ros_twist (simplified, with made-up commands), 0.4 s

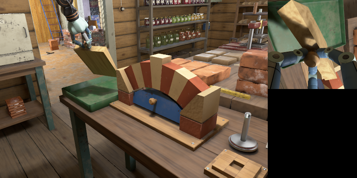R 541 -48 284, 44 11 -89, 64 -74 23, 20, tips 0 -18 144, 15 9 145, -16 10 144. Base. Camera -78 -928 454, 68 63 -37, 67 -75 -4

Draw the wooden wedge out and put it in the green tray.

twist: {linear: {x: 0.150, y: -0.015, z: -0.042}, angular: {x: 0.03, y: -0.11, z: 0.00}}
gripper: {position: 0.005}
thumb: {thumb_x: 0.000, thumb_y: 0.000, thumb_z: 0.000}
index: {index_x: 0.000, index_y: 0.000, index_z: 0.000}
middle: {middle_x: 0.000, middle_y: 0.000, middle_z: 0.000}
cmd_vel: {linear: {x: 0.000, y: 0.000}, angular: {z: 0.000}}
